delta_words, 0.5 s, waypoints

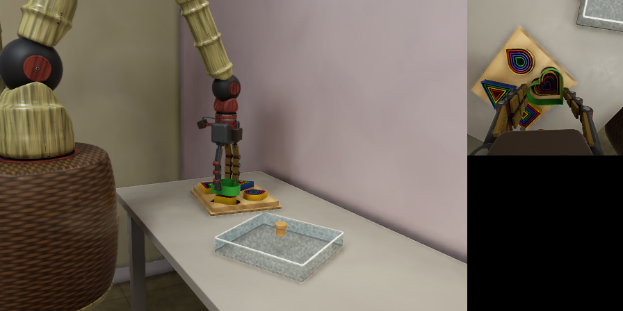R -19 366 1267, 0 100 0, -43 0 -90, 79. Base. Camera 446, 0 22 98, 100 -2 0

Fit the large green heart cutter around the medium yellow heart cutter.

R down 24 close 1 B500500500
